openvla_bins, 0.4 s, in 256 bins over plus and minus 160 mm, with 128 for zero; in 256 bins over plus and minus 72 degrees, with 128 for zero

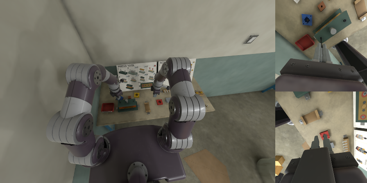R 156 30 841, 0 57 82, 5 -82 57, 18. L -163 52 776, 0 56 83, 76 54 -37, 4. Camera 881, 0 -57 -82

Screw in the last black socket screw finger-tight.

128 128 128 128 128 128 48 128 131 132 128 128 128 0
